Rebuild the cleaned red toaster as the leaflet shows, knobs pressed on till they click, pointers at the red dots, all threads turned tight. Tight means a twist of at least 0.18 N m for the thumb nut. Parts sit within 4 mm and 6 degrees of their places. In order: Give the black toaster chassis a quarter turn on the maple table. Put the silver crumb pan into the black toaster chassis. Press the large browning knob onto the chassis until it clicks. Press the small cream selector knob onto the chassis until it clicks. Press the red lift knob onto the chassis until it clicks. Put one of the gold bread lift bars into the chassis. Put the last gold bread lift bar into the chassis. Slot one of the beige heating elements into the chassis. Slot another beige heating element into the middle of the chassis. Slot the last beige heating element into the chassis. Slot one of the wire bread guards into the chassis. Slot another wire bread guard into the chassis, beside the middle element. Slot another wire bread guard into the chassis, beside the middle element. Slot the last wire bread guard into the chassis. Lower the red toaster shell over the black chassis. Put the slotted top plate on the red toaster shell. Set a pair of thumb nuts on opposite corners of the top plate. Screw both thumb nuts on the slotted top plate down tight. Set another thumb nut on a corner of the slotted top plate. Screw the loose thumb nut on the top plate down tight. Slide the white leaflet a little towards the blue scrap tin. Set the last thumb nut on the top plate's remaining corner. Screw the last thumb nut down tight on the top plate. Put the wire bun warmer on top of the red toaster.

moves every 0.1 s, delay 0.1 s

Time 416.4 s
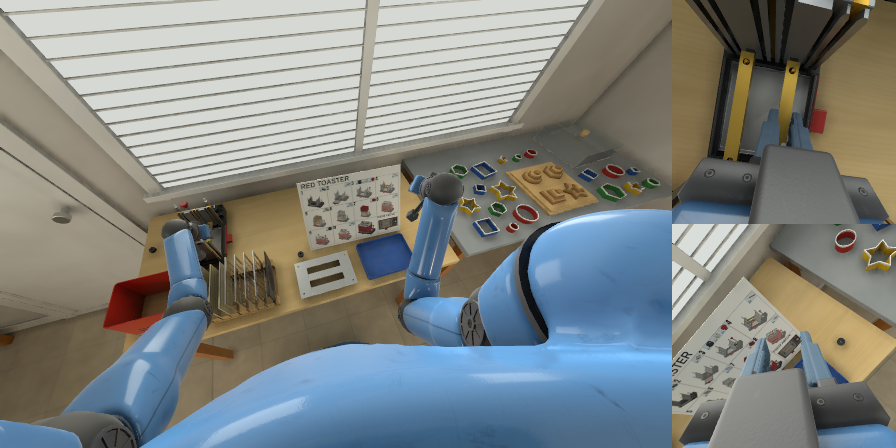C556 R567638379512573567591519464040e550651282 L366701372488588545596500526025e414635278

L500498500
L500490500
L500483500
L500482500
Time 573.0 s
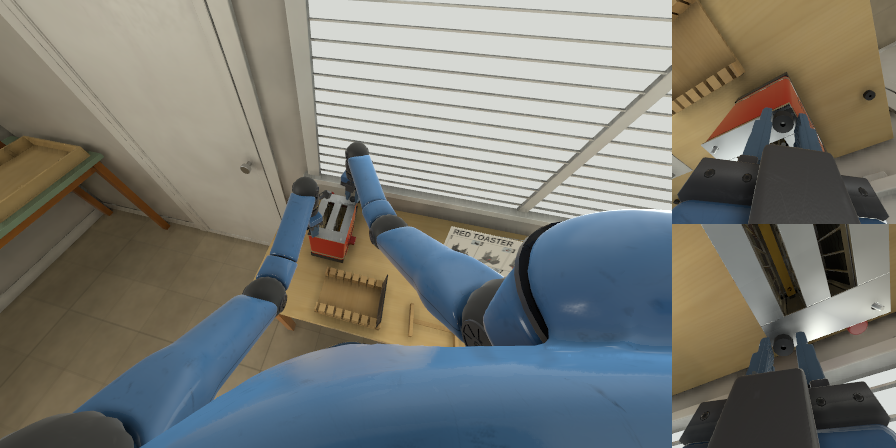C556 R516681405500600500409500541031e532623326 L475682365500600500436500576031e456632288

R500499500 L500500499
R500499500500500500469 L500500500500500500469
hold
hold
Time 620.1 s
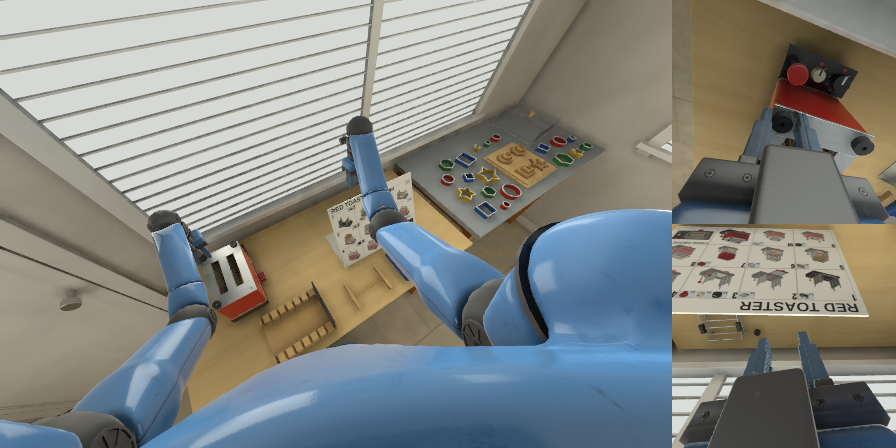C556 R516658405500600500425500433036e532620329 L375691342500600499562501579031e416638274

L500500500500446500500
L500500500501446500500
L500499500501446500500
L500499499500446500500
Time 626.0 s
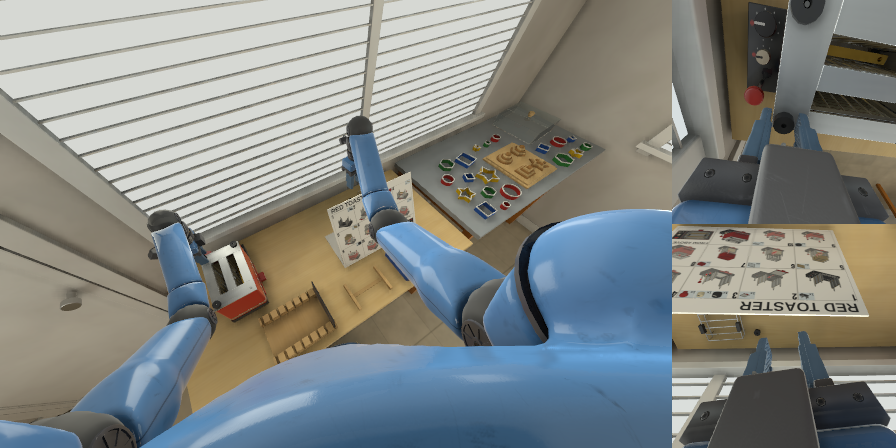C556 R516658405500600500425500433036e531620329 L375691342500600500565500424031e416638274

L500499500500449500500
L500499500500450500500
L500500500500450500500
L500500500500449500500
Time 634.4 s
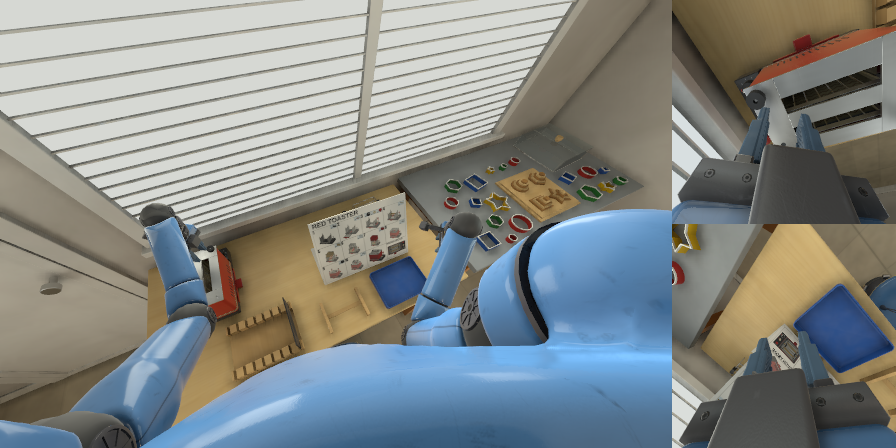C556 R593681350514595527481529406036e550653268 L375684342499600500485500401036e416638275

B514441528
B513444526
B512451523
B510459519
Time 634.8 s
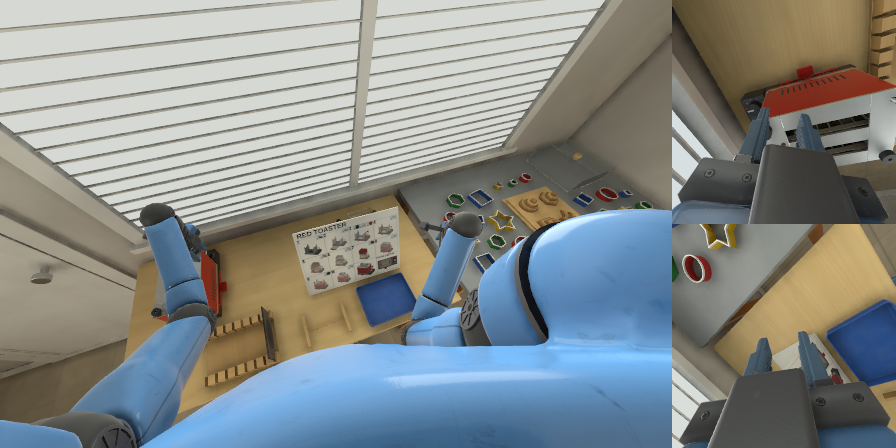C556 R592682349513596526481529406036e547653266 L374683342499600500485499401036e412638274

B508468515
B505477511
B502488506
hold
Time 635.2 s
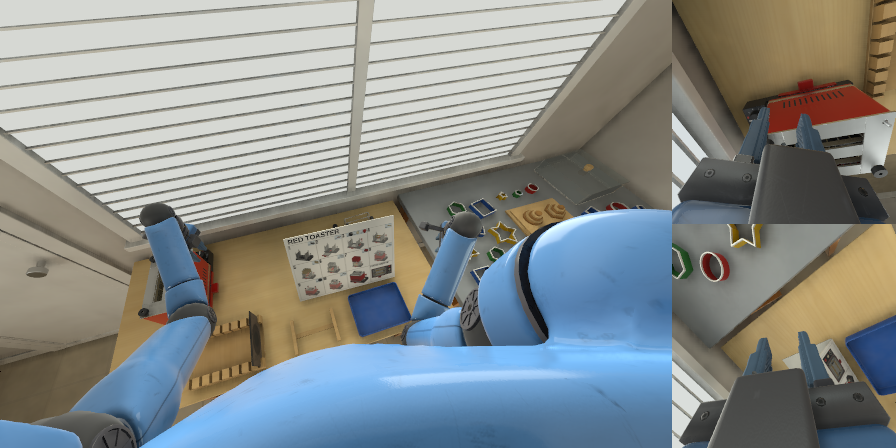C556 R592682349513596526481529406036e549653267 L374684342499600499485499401036e414638274

hold
hold
hold
hold
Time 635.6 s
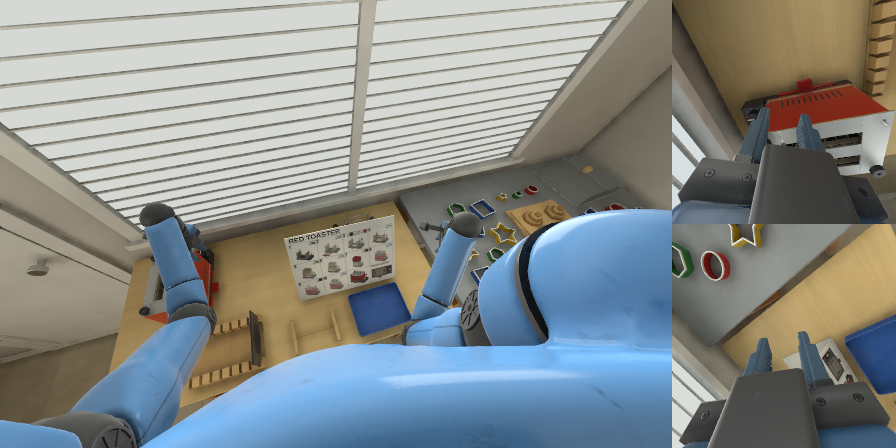C556 R593681350514595527481529406036e551653268 L375684342500600500485500401036e416638275

hold
hold
hold
hold
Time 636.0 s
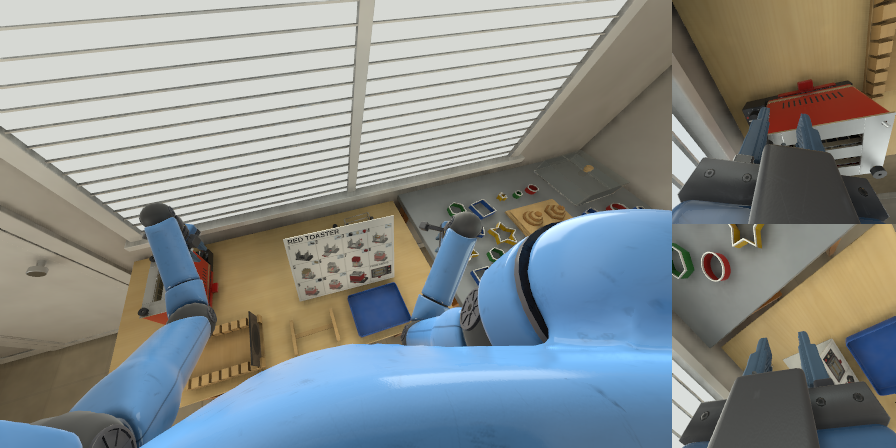C556 R592681349514595527481529406036e550653267 L374684342499600500485499401036e415638274

hold
L512499504499498497492
L526499510497495494500
L537497517495493491500
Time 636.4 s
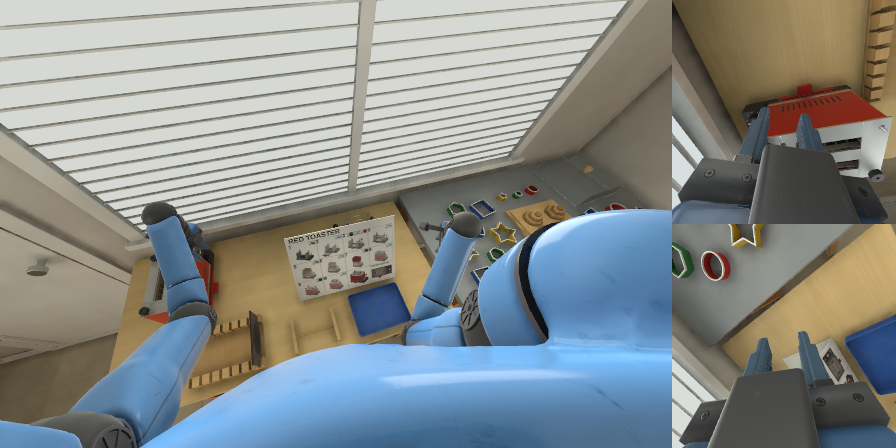C556 R593681350514595527481529406036e550653268 L380684344504600498489498401036e417637277

L544495521494491489500
L548494523494490489500
L548494522494491489500
L548493521493491489500
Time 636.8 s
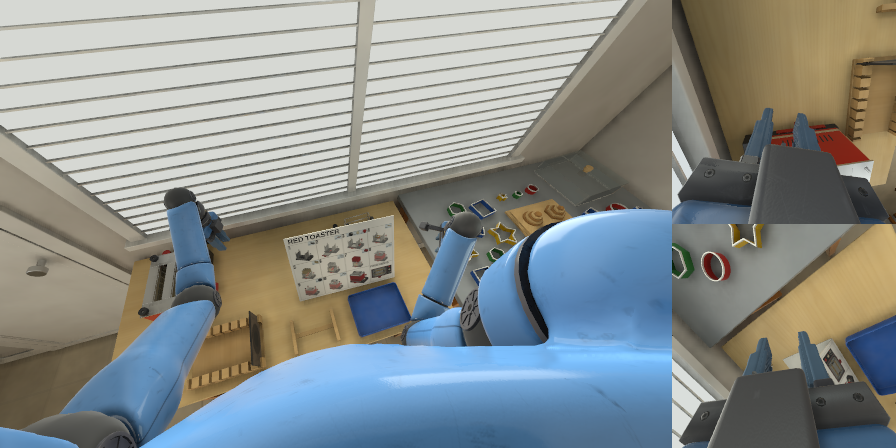C556 R593681349514595527481529406036e550653267 L401682354521597490502489401028e419631286

L548491520493491489500
L550490519493492490500
L550490517493492490500
L550490514493492490500
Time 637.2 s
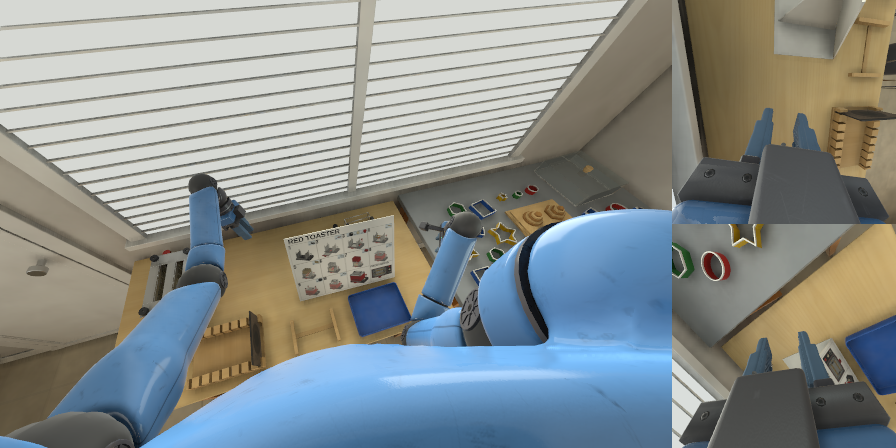C556 R593681350514595527481529406036e550653267 L423678362537591482512476404028e423623296

L550489512492492491500
L551488510492493491500
L551488508492493491500
L551488506492493491500
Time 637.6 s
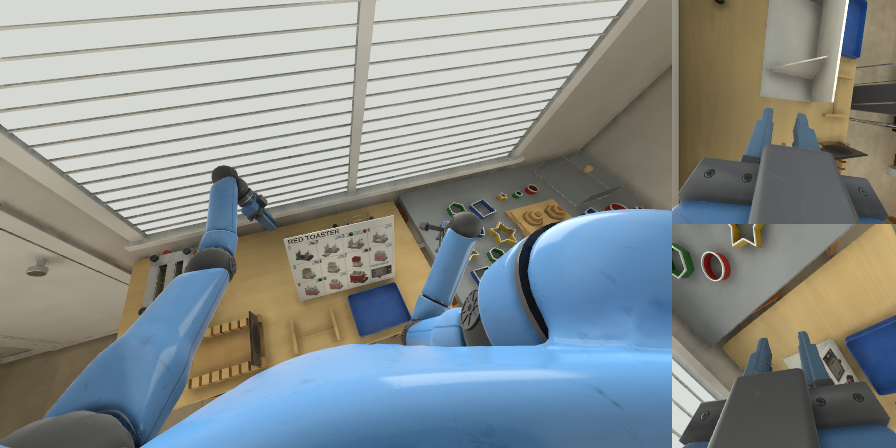C556 R593681350514595527481529406036e550653267 L449672367553581476519460410028e429617302

L551488504493494492500
L552488501494495494500
L551489499495497495500
L551491498497498497500
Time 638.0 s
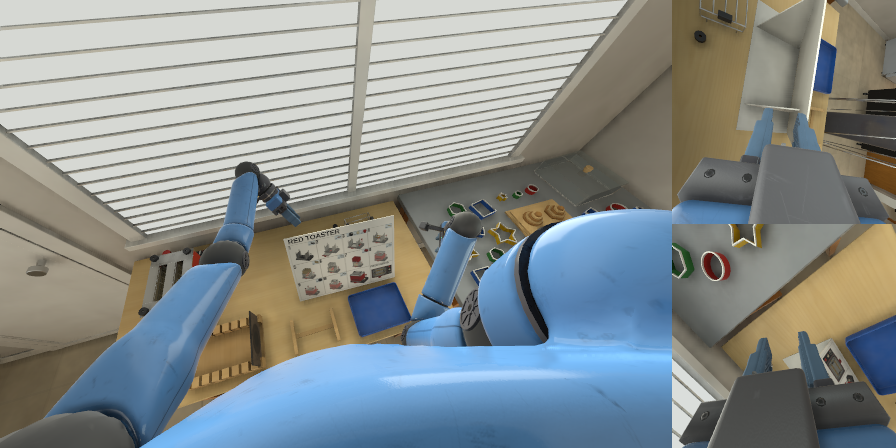C556 R593681350514595527481529406036e550653267 L472667367561574472521451415028e438616304

L550492497
L545495496
L539497497
L529498498
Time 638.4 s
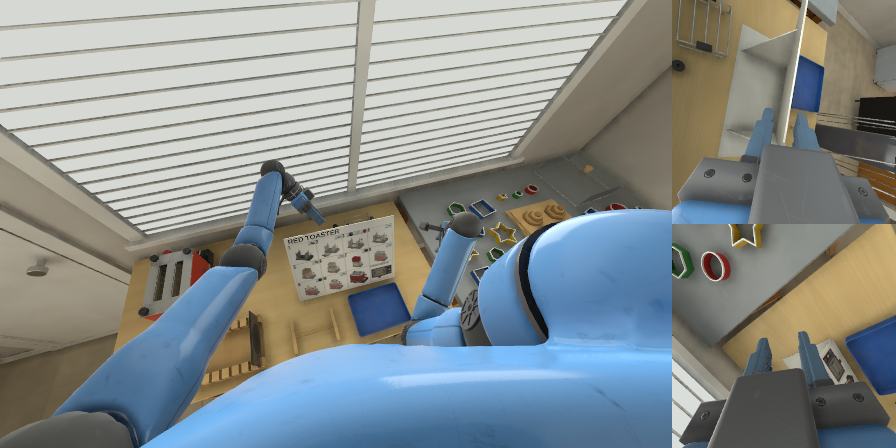C556 R592681350514595527481529406036e550653268 L491665366561574472521451416028e447618303

L518499499
L508499499
hold
L500500500
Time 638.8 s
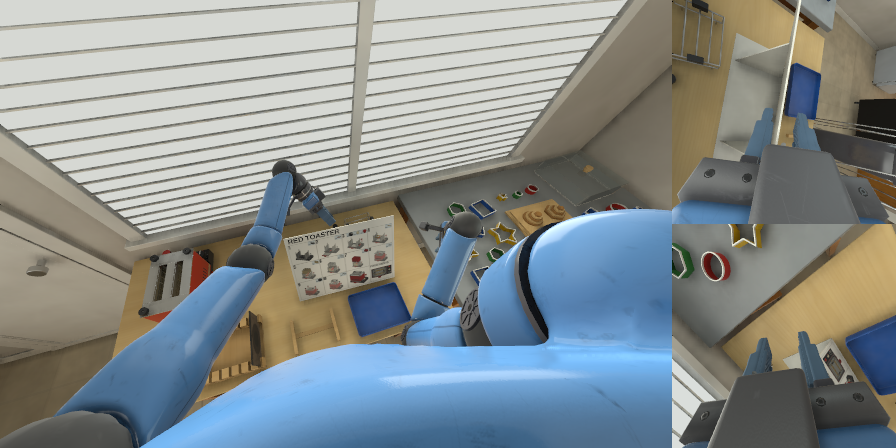C556 R593681350514595527481529406036e550653267 L494665366562574472521451416028e450618302

hold
hold
L506507498
L512514495
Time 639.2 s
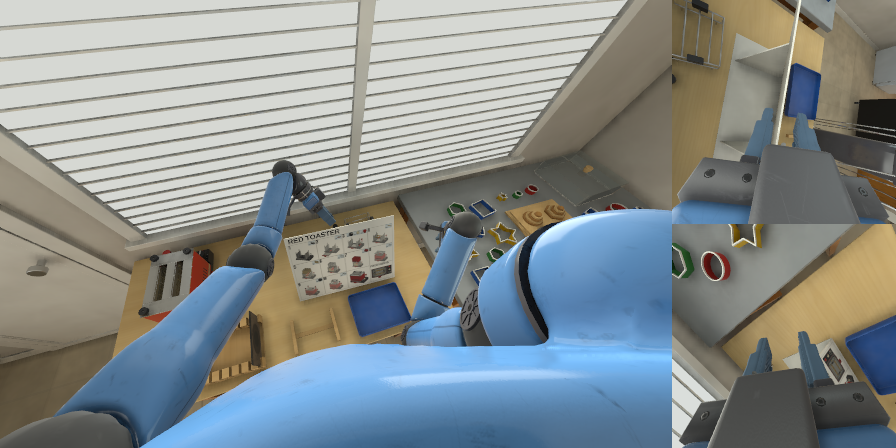C556 R593681350514595527481529406036e550653268 L496667365562574472521451416028e450618302

L514516494
L513514495
L510512496
L507509497
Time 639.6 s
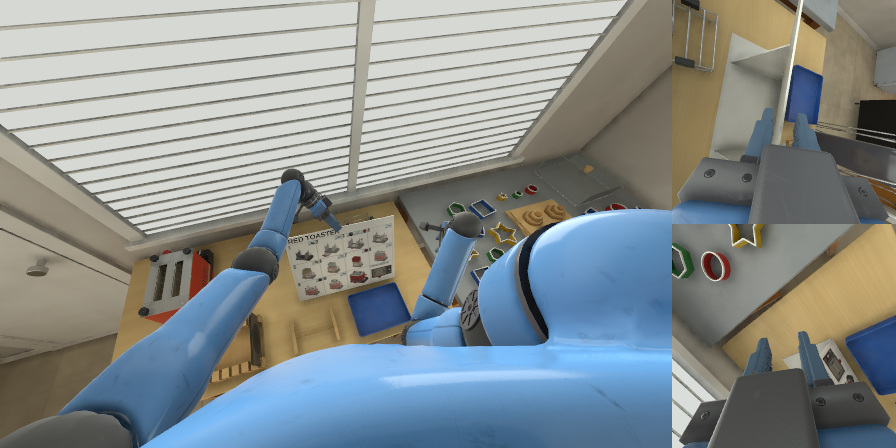C556 R593681350514595527481529406036e550653268 L501673363562574472521450416028e453619301

L504504498
hold
hold
L500500499500500499472
hold
